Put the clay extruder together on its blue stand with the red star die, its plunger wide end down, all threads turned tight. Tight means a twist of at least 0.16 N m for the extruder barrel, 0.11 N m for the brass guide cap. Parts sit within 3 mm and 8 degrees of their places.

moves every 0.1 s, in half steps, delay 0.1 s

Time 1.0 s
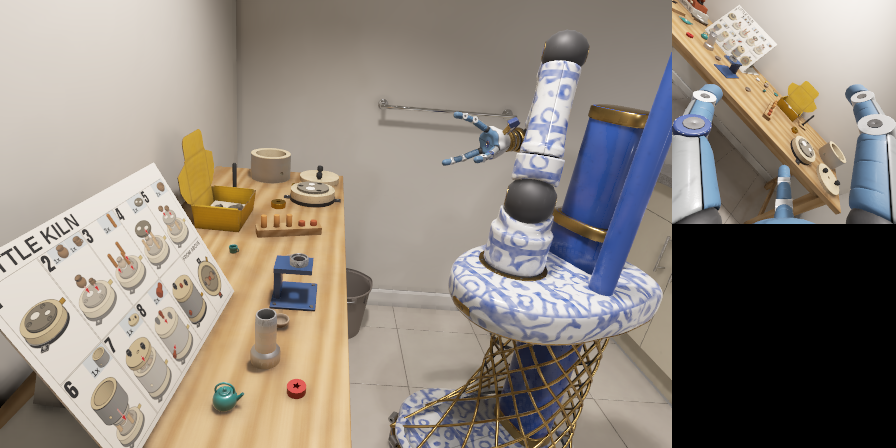C524 R591565548407507463462482591142t500418647i571541647m429541647e631502519

hold
B504498500
B513494500
B525488500
B535482500
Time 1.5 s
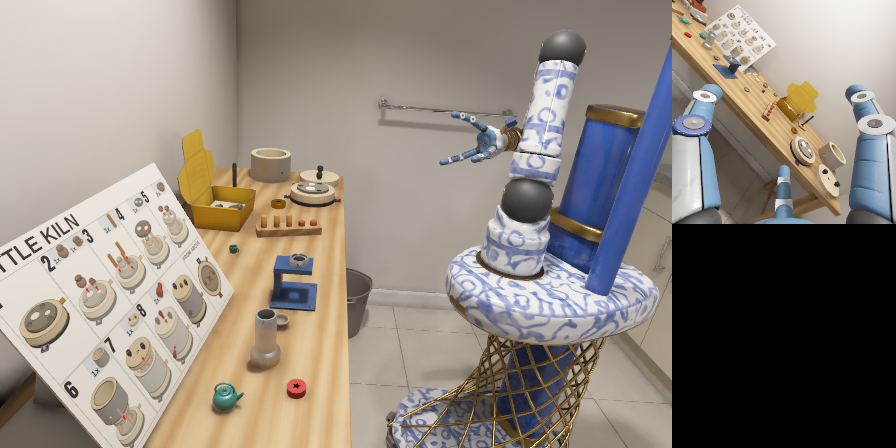C524 R590565548407506463462482591142t500418647i571541647m429541647e629502519

B542479500
B544478500
B542479501
B535482501
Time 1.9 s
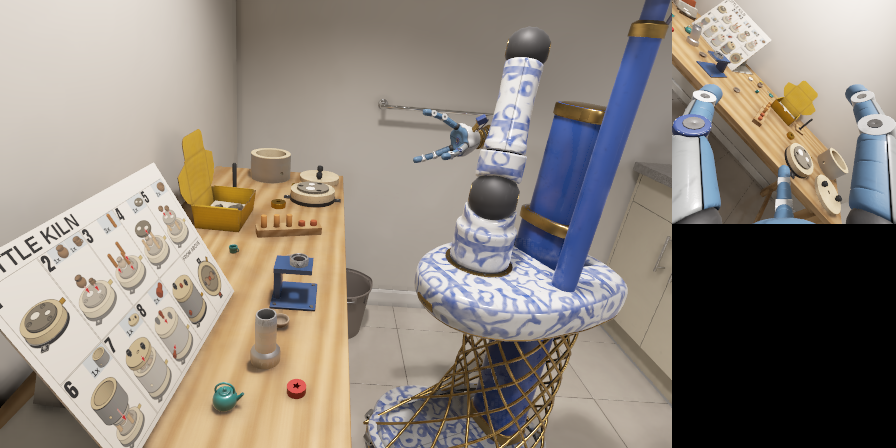C524 R568565550407507463462482591142t500418647i571541647m429541647e610502521

B525488500
B513494500
hold
hold
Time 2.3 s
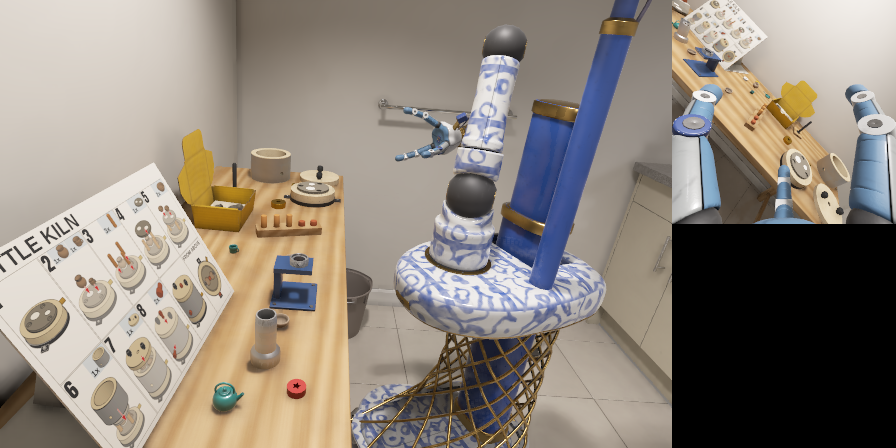C524 R558565550408507463462482591142t500418647i571541647m429541647e598502522

hold
hold
hold
hold
R489502488502494500500t500504500i497498500m503498500
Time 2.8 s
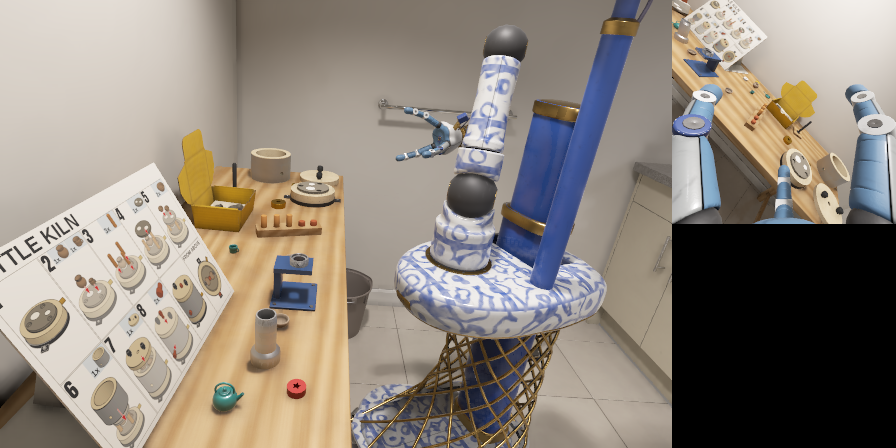C524 R558565551407507463462482591142t500418647i571541647m429541647e598502522

R476506474504486501500t500509500i492495500m508495500
R460510457508476500500t500512500i490494500m510494500
R449512445510468500500t500510500i491495500m509495500
R441514437512464499500t500508500i491495500m509495500
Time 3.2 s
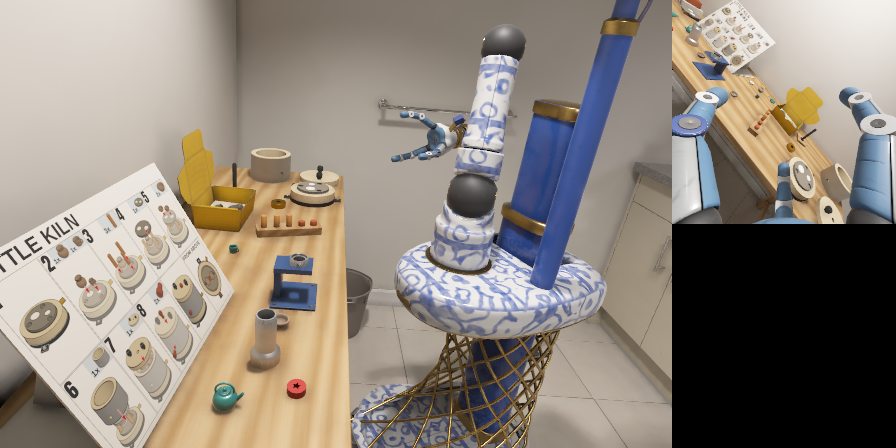C524 R554566545411507454454479586130t500427647i563536647m437536647e596501521

R439516433512464499500t500506500i491495500m509495500
R440516431513464501500t500505500i491495500m509495500
R440514431515464501500t500506500i491495500m509495500
R440514429515462501500t500507500i491495500m509495500
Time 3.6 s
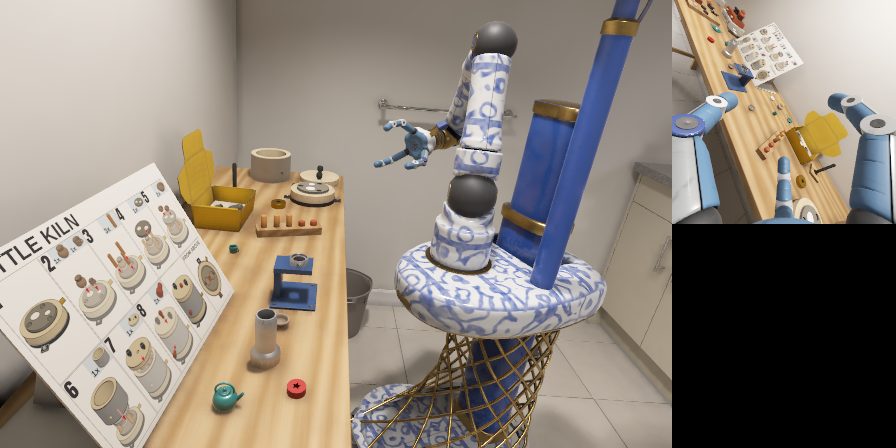C524 R542570531426512434433471569108t500436647i553530647m447531647e590500520

R439516425515464501500t500507500i490495500m510495500
R441516423513464501500t500508500i490495500m510495500
R442516418515464501500t500508500i490494500m510494500
R441516416515464503500t500508500i490494500m510494500
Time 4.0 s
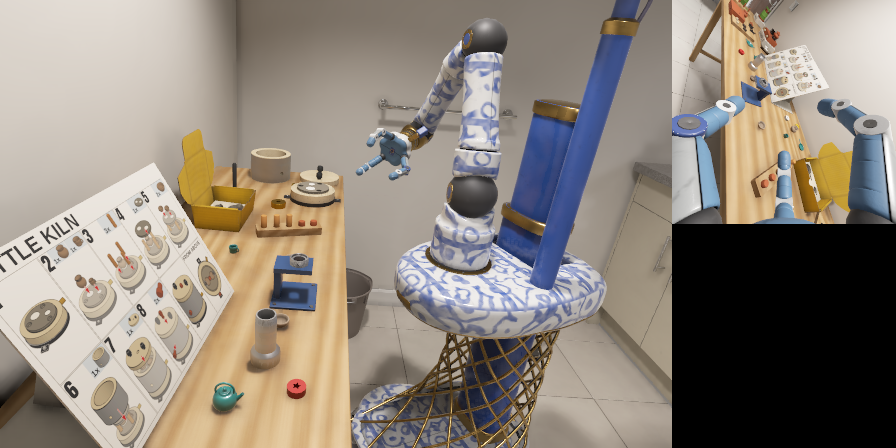C524 R530573514447519418418465545087t500444647i542525647m458525647e583500517

R442516412515466503500t500508500i490494500m510493500
R444518410517466503500t500509500i489494500m511494500e476500493
R443518408517468503500t500512500i495497500m505497500
R445518403517468504500t500512500i495497500m505497500
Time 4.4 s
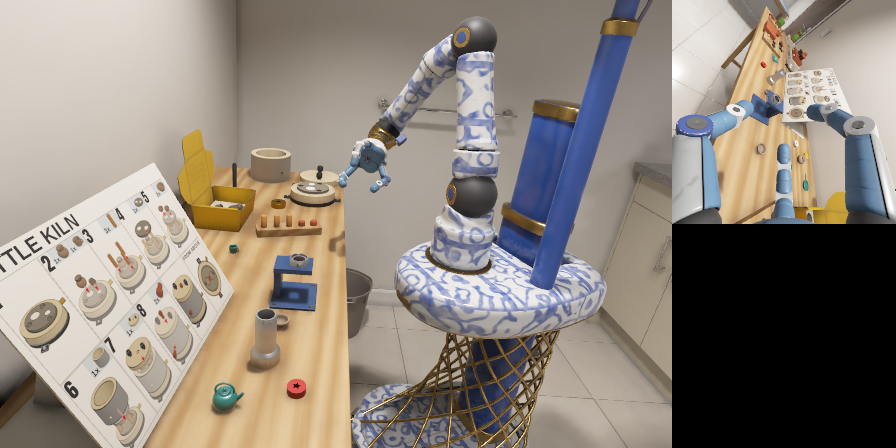C524 R520577498467527409411460521066t500453647i532519647m468519647e577499515

R446518401517468504500t500513499
R450518398517470504500t500503499i494496498m506496498
R452516398519472504500t500502500i499499500m501500500
R455514395520474506500t500502500
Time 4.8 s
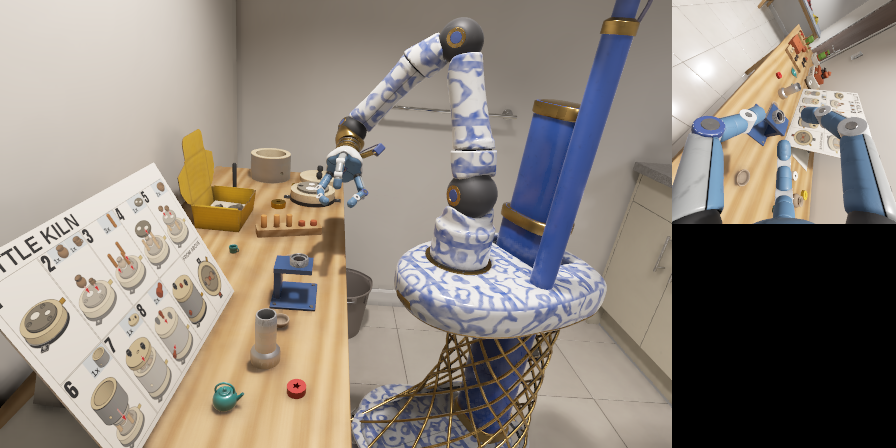C524 R510581477489537408410457493047t500467647i527516647m473515647e569501515

R459514394520474508500
R461514394522476510500
R462512391522476510500
R468508388524478509500
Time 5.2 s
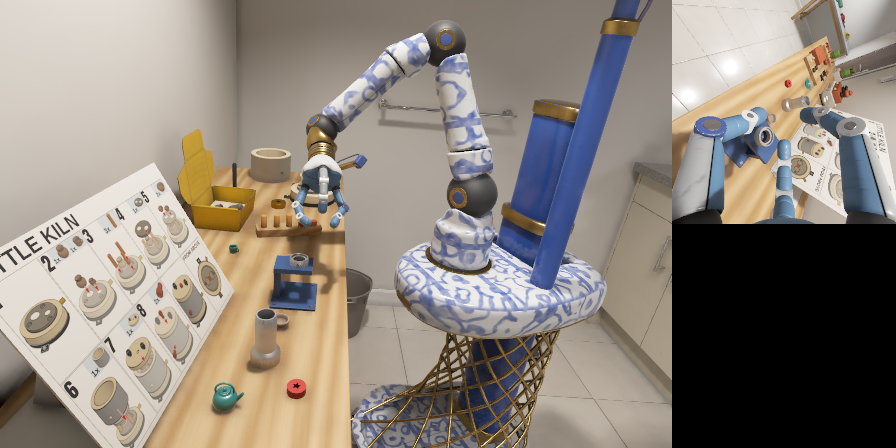C524 R501586452508552415417456465044t500469647i526515647m474515647e559503513

R472506387527480511500
R478506388529480512500
R482506389530482514500
R485504393532484514500
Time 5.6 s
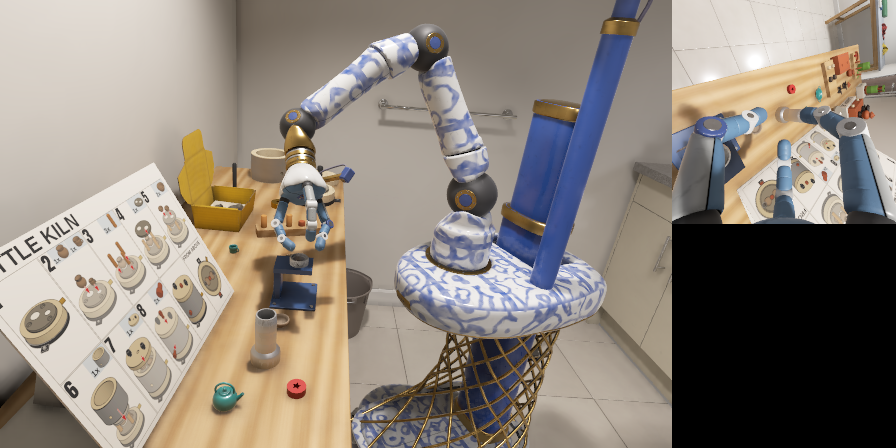C524 R496588432516566427427458446044t500470647i526515647m474515647e549506505

R492502395532486516500
R495504401532488516500
R498508406534488515500
R502514412536490517500
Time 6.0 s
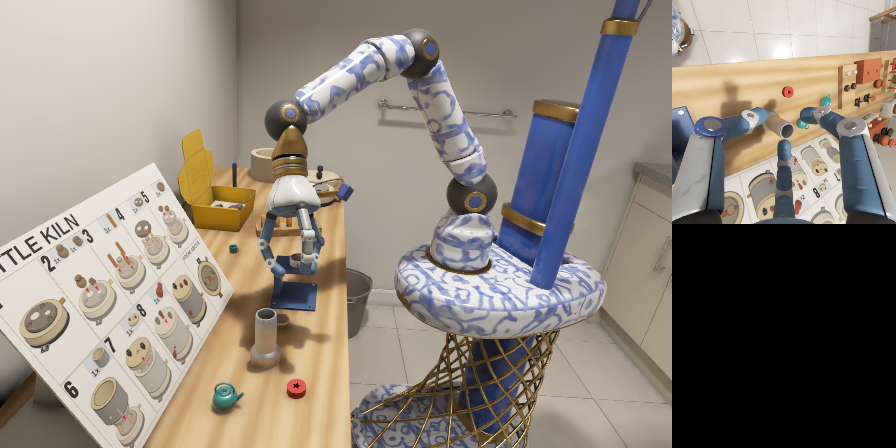C524 R494589410517582446439466428044t500470647i526515647m474515647e542509490

R505520417534492517500
R509528427534492515500
R507536437536494515500
R505542448536494515500
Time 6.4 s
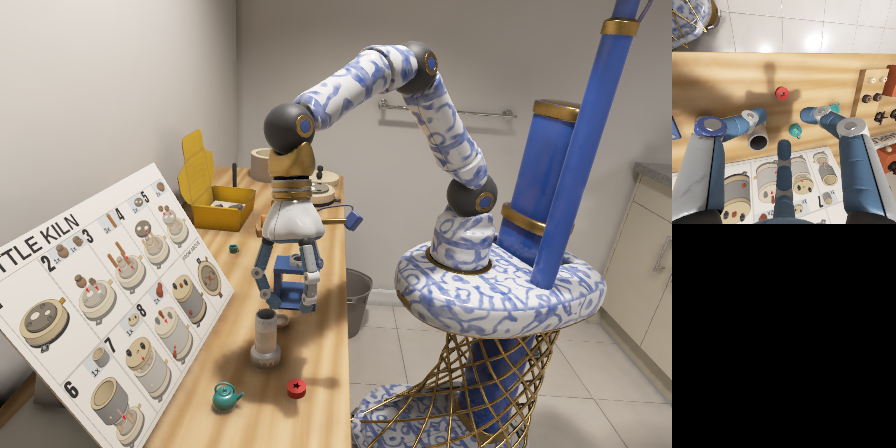C524 R495594391510596473449481416044t500470647i526515647m474515647e538515470

R507544456534496513500
R505540468527498511500
R502530481518498508500
R500514492
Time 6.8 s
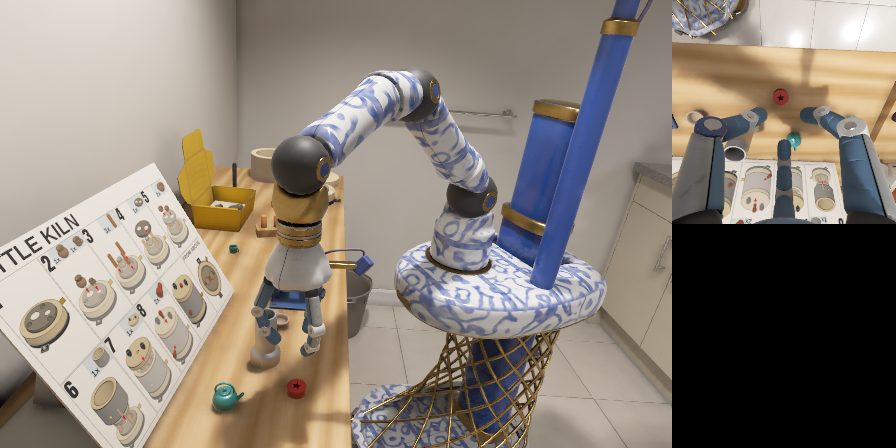C524 R496603382502600496453498412044t500470647i526515647m474515647e537525452

R502504498502500502500
hold
R500500502
hold
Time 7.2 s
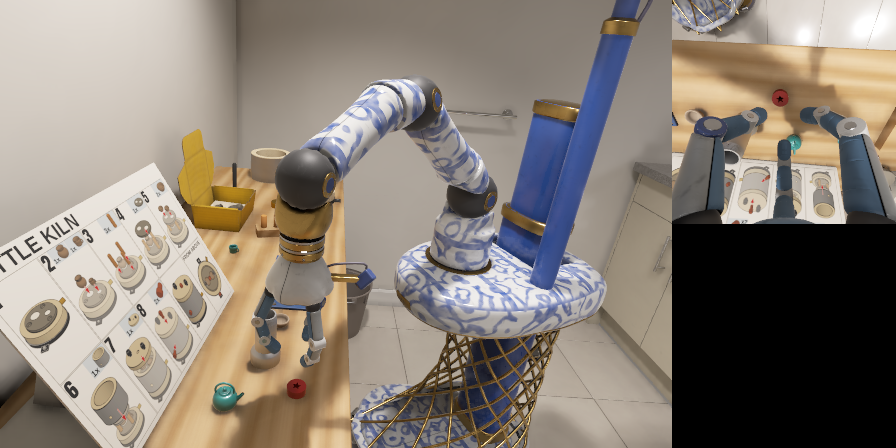C524 R496605381500600500454500411044t500470647i526515647m474515647e538527449

R500502502
R501516506
R504532509
R504550509
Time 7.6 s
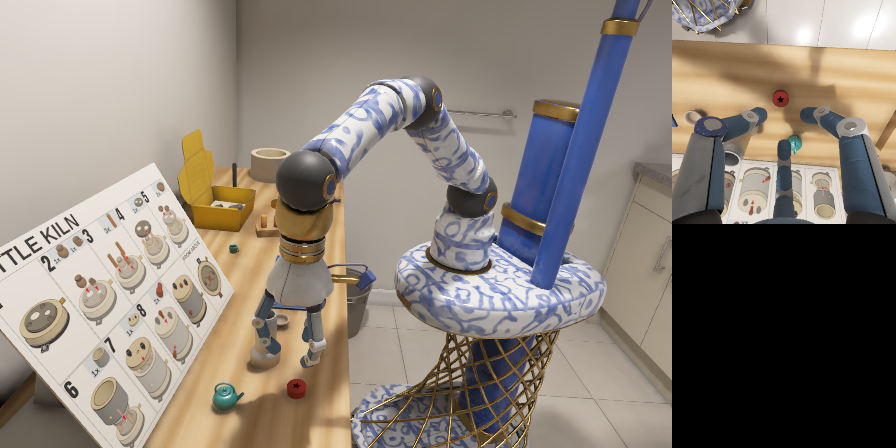C524 R496606382500600500454500411044t500470647i526515647m474515647e538526450

R504560507
R501560504
R500550502
R500538500
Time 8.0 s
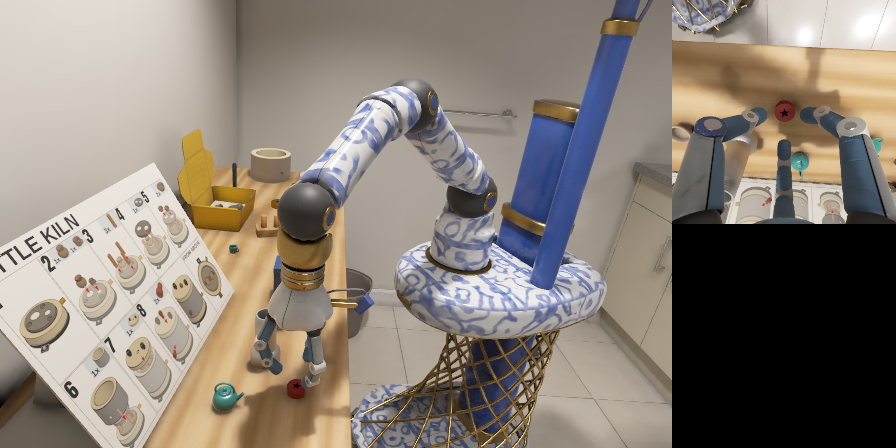C524 R497616383500600500454500411044t500470647i526515647m474515647e536528449

R500524500
R500512500
hold
hold
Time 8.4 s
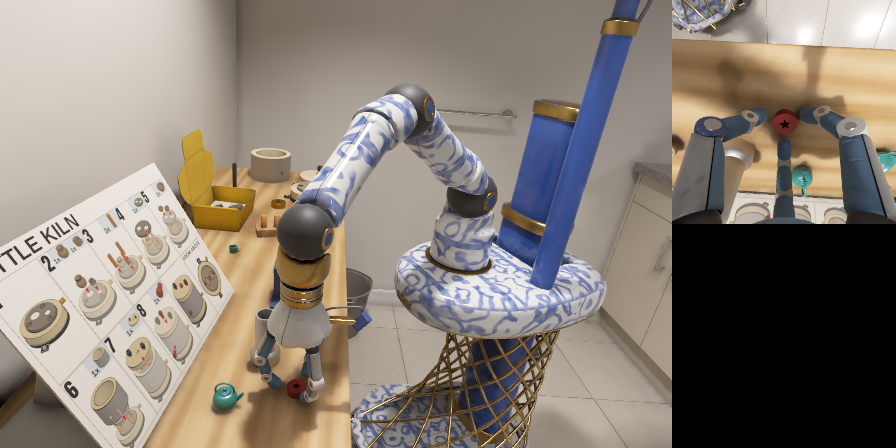C524 R497624383500600500454500411044t500470647i526515647m474515647e535530448

hold
R502502500t500505500i496498499m504497499
R504506499t500503499i495497498m505497498
Rt500501500i497499500m502498500
Rt500504500i496498500m504498500
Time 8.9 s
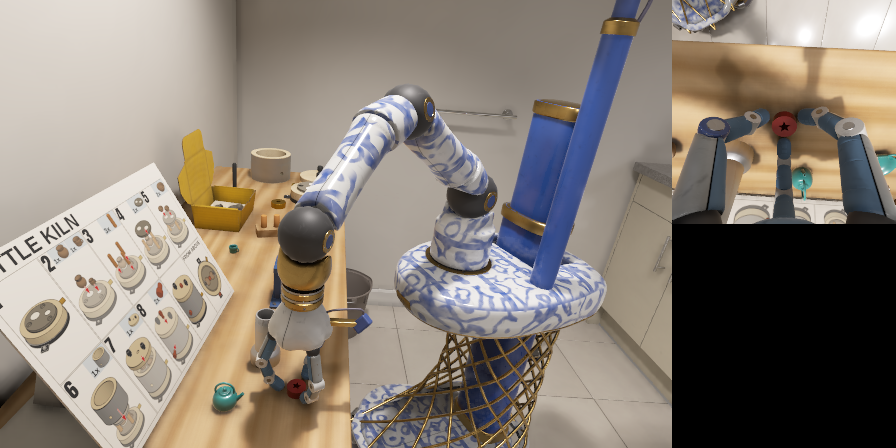C524 R497625383500600500454500411037t500473646i522513646m478513646e535530448

R500500500
Ri496498500m504498500
Rt500504500i496498500m504498500
Rt500504500i496498500m504498500
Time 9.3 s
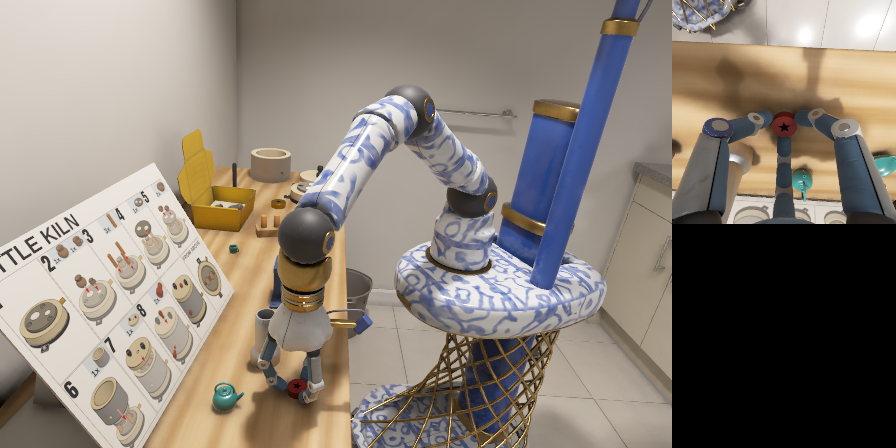C524 R497625383500600500454500411029t500477646i519511647m481511647e535530448

Rt500504500i500499500m500499500
Rt500501500i498499499m502499499
Rt500504498i493496497m507496497
Rt500508496i487493494m513493494
Rt500510495i485492493m515492493
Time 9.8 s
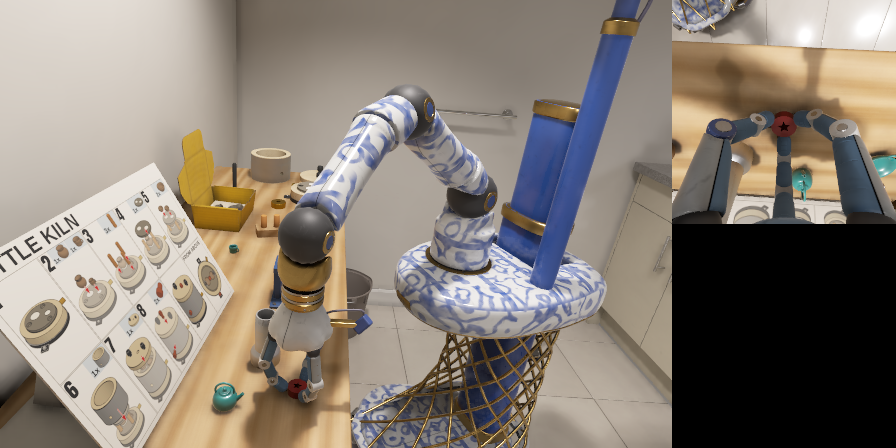C524 R497625383500600500454500411026t500479646i518511647m482511647e535530448

Ri486492493
hold
hold
R500482500
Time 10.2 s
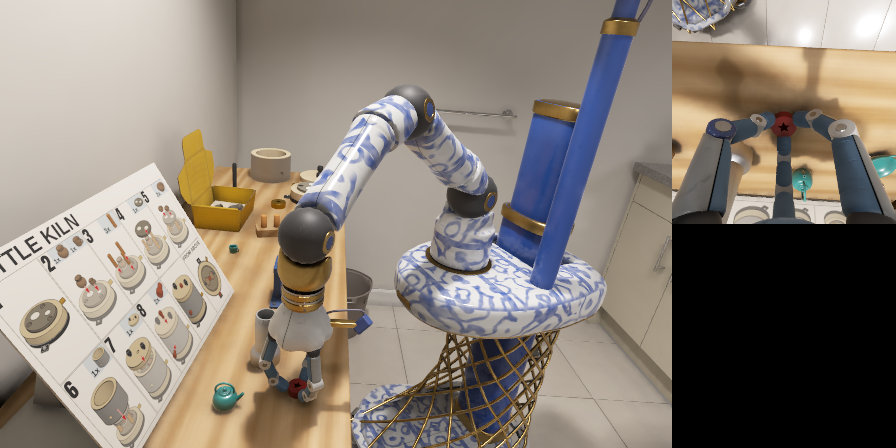C524 R497625383500600500454500411024t500480646i518510646m482510646e535530448

R500466500
R500460502497498503500
R501462504493494508500e510472527
R504458509487488515500
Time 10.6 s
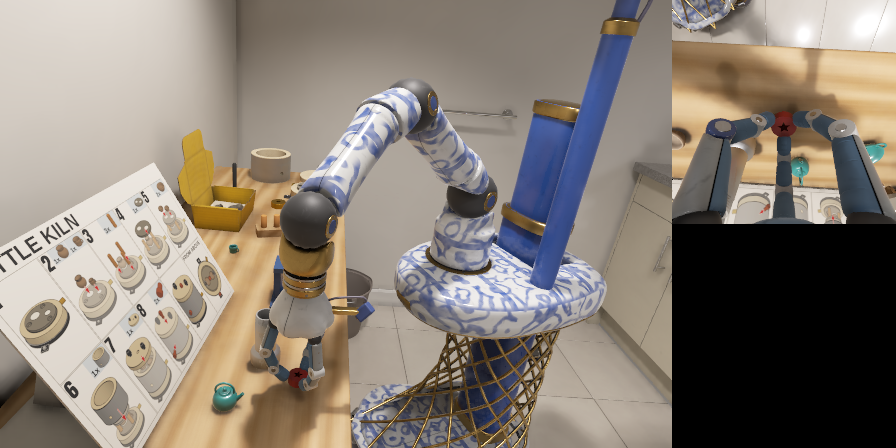C524 R497619383499600499454499411024t500480646i518510646m482510646e536528449

R507456515482482520500
R511452524480480523500
R511450534483478524500
R510450547487476525500
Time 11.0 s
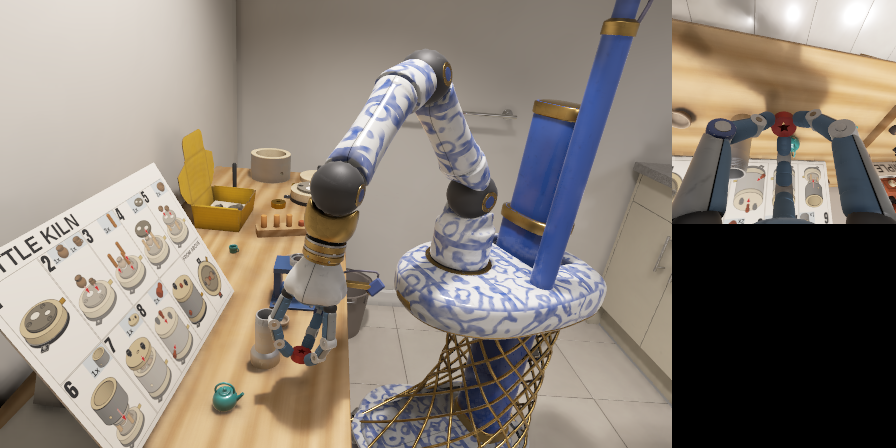C524 R499609387485598485468480407024t500480646i518510646m482510646e542516460

R507452560489474525500
R498456578494470522500
R491460592501468516500
R481468602508468510500
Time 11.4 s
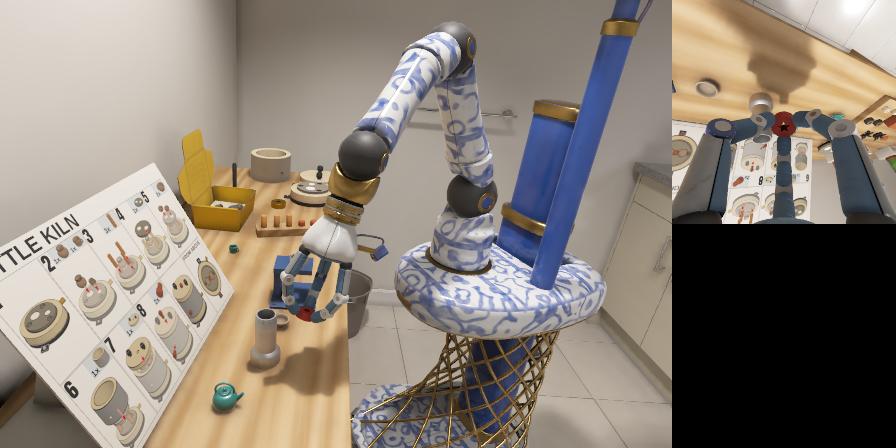C524 R499599400473592474492471405024t500480646i518510646m482510646e555504474

R476474605513468505500
R473478604518468498500i486494493
R477480601523470491500
R481480600522470487500
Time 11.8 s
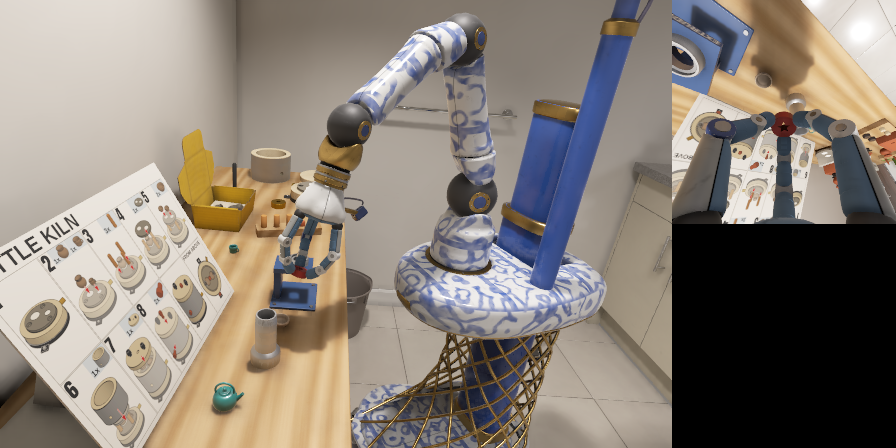C524 R494594422476594477515480403024t500480646i517510646m482510646e563500486

R484482599522470487500
R490490596520470488500
R496498585516470488500
R500512559512476489500
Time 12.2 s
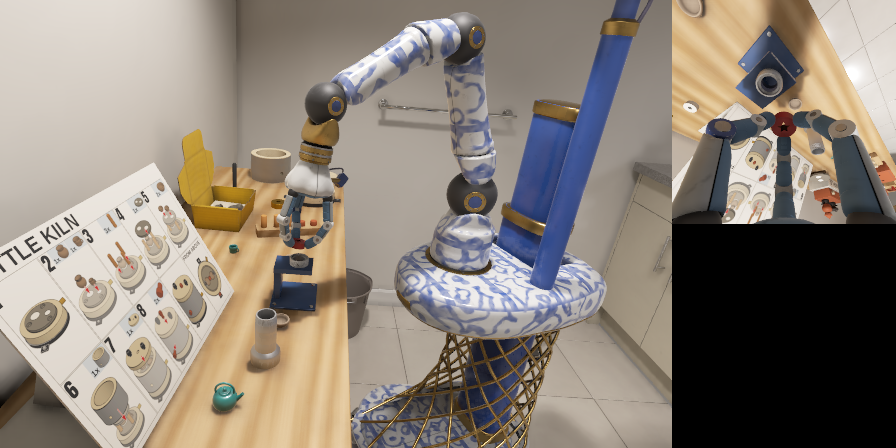C524 R492591443488598487535491407024t500480646i517510646m482510646e563499490

R500524531509484494500
R500520510505492497500
hold
hold
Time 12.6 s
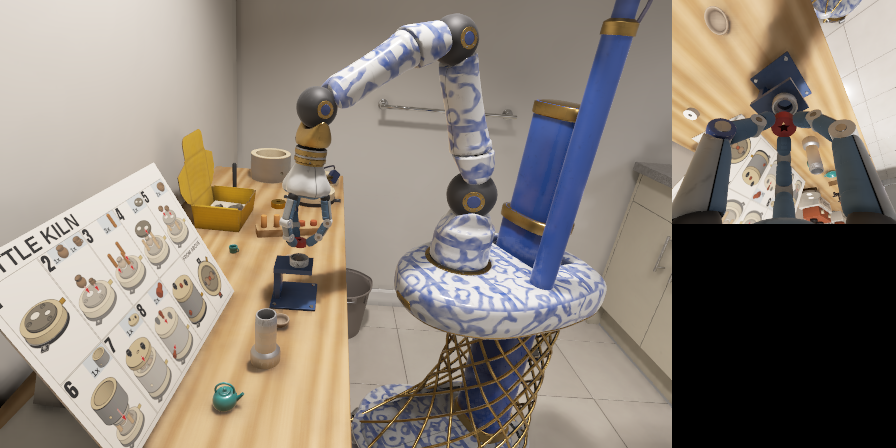C524 R492595449493599490544494410024t500480646i517510646m482510646e561500492

hold
R502516498
R502530498498500500500
R502532498
R502524502
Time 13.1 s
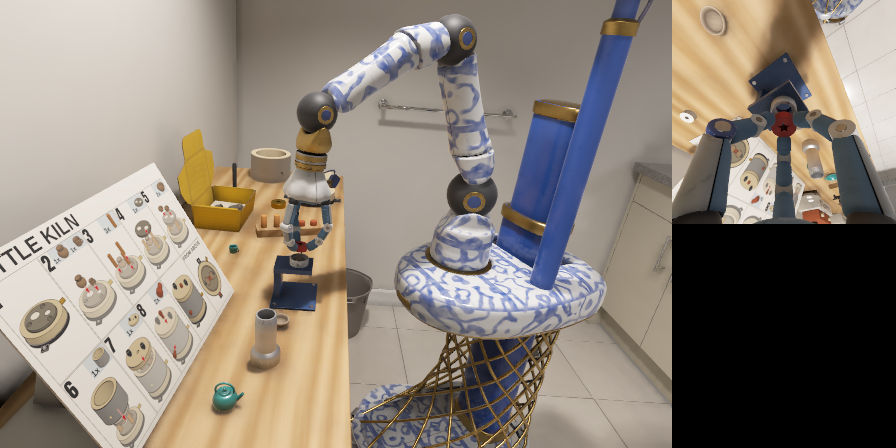C524 R492598449493599490544494411024t500480646i517510646m482510646e559500492

R503514503
R503504505
R503500503504500499500
R500502500509500494500
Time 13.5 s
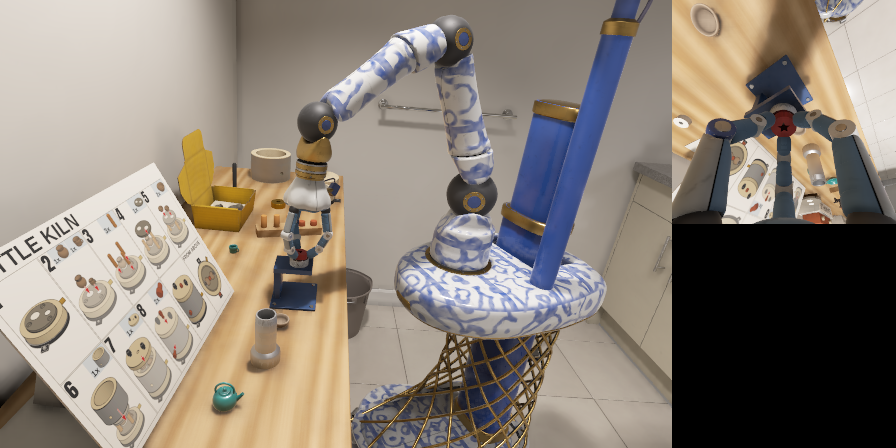C524 R493601449493599490544494411024t500480646i517510646m482510646e558501492

R498504498514500491500
R497504497514500491500m515494493
R499502496511500494500
R500502498
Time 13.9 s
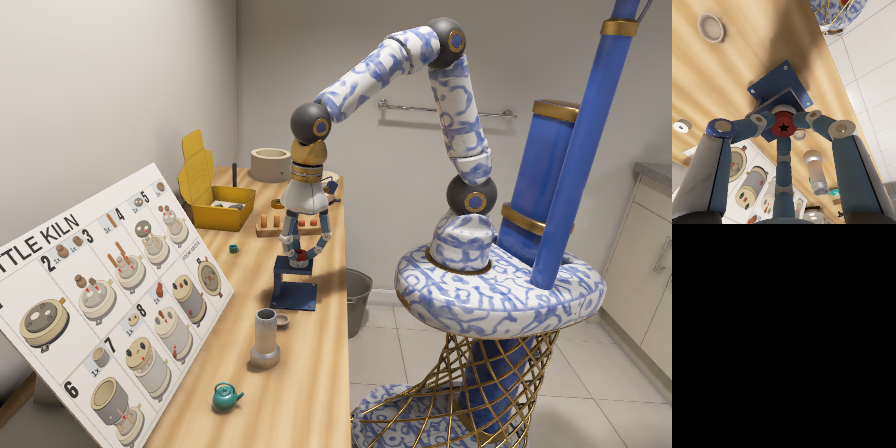C524 R492602449498600497544498410024t500480646i517511646m482510646e554503491

R500500500
hold
Rt500506498i490494496m512495495
Rt500502499i496498498m504498498
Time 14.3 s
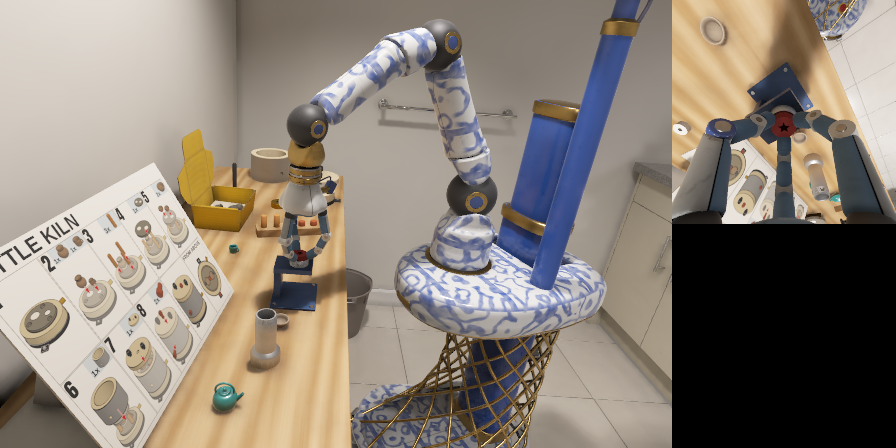C524 R492602449500600500544500410024t500480646i517511646m482511646e552503490

R500496500t500499500i500501500m499500500
Rt500499500i501501500m499501500
Rt500498500i501501500m499501500
Rt500498500i502501500m498501500
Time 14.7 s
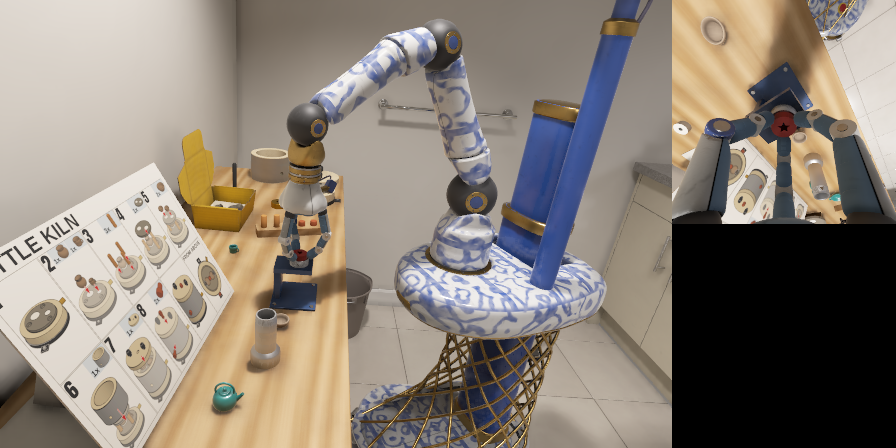C524 R492602449500600500544500410028t500478646i518511647m481511647e553503490

Rt500494500i506503500m495503500
Rm495503500
hold
hold
